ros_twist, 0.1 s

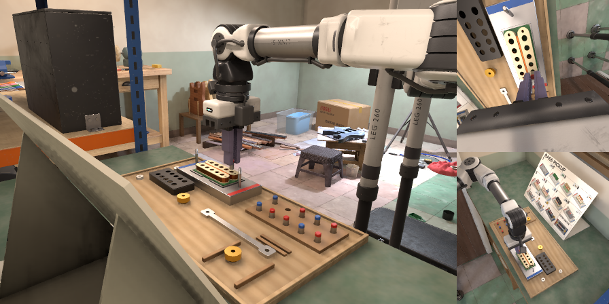R 597 -223 77, 0 0 -100, -100 1 0, 8. Camera 1039 275 316, -62 -71 -32, -76 65 1

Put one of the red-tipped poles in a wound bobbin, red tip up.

twist: {linear: {x: 0.000, y: 0.001, z: -0.011}, angular: {x: 0.00, y: 0.00, z: 0.00}}
gripper: {position: 0.000}
